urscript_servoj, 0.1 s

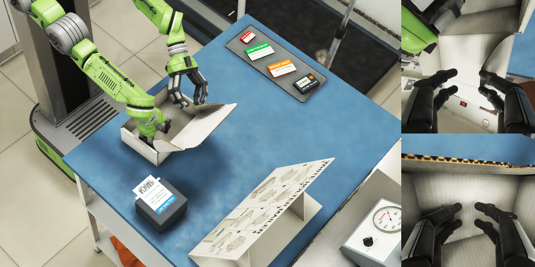R joints -1 9 53 20 49 -100 -66, 564 -110 22, -2 30 -95, -10 95 30, 22, tips 19 -18 146, 18 20 146, -18 20 146, -18 -20 147. L joints -19 -9 36 82 25 -60 -66, 631 -30 191, 76 -40 -51, 31 91 -26, 39, tips 18 27 147, 18 -28 146, -18 -28 146, -18 29 146. Torso joints 805. Base. Camera 1257 -805 1581, -32 43 -84, 73 68 7
servoj([-0.0240, 0.1656, 0.9212, 0.3464, 0.8475, -1.7498, -1.1528]) # right
rq_move(210) # right
set_thumb([0.019, -0.018, 0.146]) # right
set_index([0.018, 0.020, 0.146]) # right
set_middle([-0.018, 0.020, 0.146]) # right
set_ring([-0.018, -0.020, 0.147]) # right
servoj([-0.3390, -0.1514, 0.6347, 1.4257, 0.4430, -1.0417, -1.1581]) # left
rq_move(176) # left
set_thumb([0.018, 0.027, 0.147]) # left
set_index([0.018, -0.028, 0.146]) # left
set_middle([-0.018, -0.028, 0.146]) # left
set_ring([-0.018, 0.029, 0.146]) # left
set_torso([0.805])
set_base([0.000, 0.000, 0.0000])

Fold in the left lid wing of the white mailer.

servoj([-0.0202, 0.1894, 0.8661, 0.3321, 0.8464, -1.7201, -1.1830]) # right
rq_move(181) # right
set_thumb([0.018, -0.033, 0.150]) # right
set_middle([-0.018, 0.019, 0.146]) # right
set_ring([-0.018, -0.041, 0.151]) # right
servoj([-0.3644, -0.1619, 0.6997, 1.4321, 0.4108, -1.2074, -1.0060]) # left
rq_move(178) # left
set_index([0.018, -0.028, 0.147]) # left
set_ring([-0.018, 0.028, 0.146]) # left
set_torso([0.803])
set_base([0.000, 0.000, 0.0003])
